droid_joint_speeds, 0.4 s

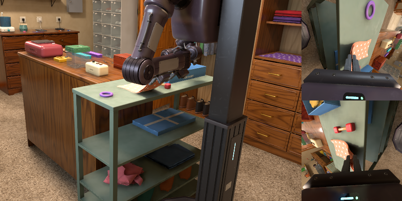R joints 66 27 -122 130 -67 -86 96, 298 -74 986, 66 14 -74, -74 0 -67, 9. L joints -5 31 -82 126 76 -48 -88, 298 43 986, 66 -14 -74, 74 1 67, 3. Torso joints 901. Base. Camera -654 1027 1362, 65 -68 -33, -71 -70 5

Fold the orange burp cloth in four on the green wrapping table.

[0.03, -0.04, -0.04, -0.02, 0.01, 0.02, 0.04, 0.95, 0.00, 0.01, 0.00, -0.01, -0.02, 0.00, 0.03, 1.00, 0.054, 0.000, 0.000, 0.000]
